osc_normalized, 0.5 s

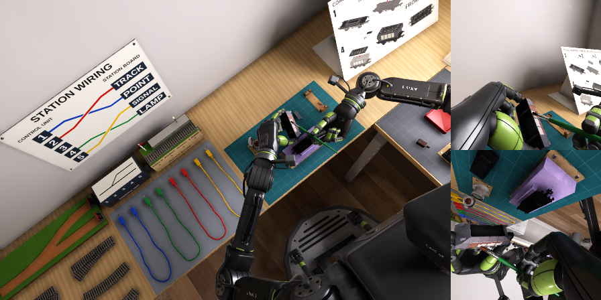R 390 -46 924, -8 90 44, -33 39 -86, 2, tips 14 38 124, 23 55 125, 6 55 126, -10 43 56, -22 42 51. L 470 -12 892, 12 -77 -63, -92 15 -36, 58, tips 16 4 124, 15 -93 127, 7 -45 63, -10 -43 56, -22 -42 51. Base. Camera 151 237 1825, 36 -4 -93, -51 -84 -16

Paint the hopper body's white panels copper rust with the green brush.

[-0.155, 0.007, -0.035, 0.000, 0.000, 0.000, 1.00, 0.000, 0.000, 0.000, 0.000, 0.000, 0.000, 0.000, 0.000, 0.000, 0.000, 0.000, 0.000, 0.000, 0.000, 0.000, 0.000, 0.000, 0.000, 0.000, 0.000, 0.000, 0.11, 0.000, 0.000, 0.000, 0.000, 0.000, 0.000, 0.000, 0.000, 0.000, 0.000, 0.000, 0.000, 0.000, 0.000, 0.000, 0.000, 0.000, 0.000]
